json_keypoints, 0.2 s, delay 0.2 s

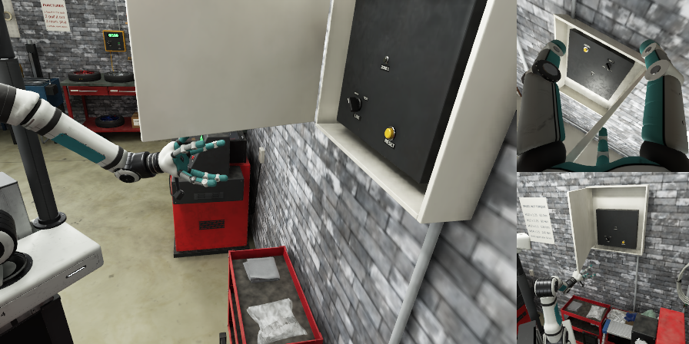R 392 445 1470, 85 45 26, -52 67 53, 158, tips 0 -90 146, 85 -28 147, 53 73 147, -53 73 147, -85 -28 146. Camera 930 -168 1823, -48 76 -44, 83 56 5
{"arm": {"points": [289.1, 390.8, 1438.0, 437.5, 385.0, 1422.0, 345.6, 504.2, 1517.2], "thumb": [0.0, -89.8, 146.5], "index": [85.5, -27.9, 146.6], "middle": [53.2, 73.0, 146.7], "ring": [-52.8, 73.2, 146.5], "little": [-85.3, -27.7, 146.3]}}

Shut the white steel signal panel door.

{"arm": {"points": [346.3, 373.9, 1437.5, 491.9, 362.1, 1405.9, 417.0, 476.3, 1520.2], "thumb": [0.0, -90.2, 147.3], "index": [84.8, -27.2, 147.2], "middle": [52.5, 72.1, 147.0], "ring": [-52.9, 72.7, 146.6], "little": [-85.3, -27.8, 146.3]}}
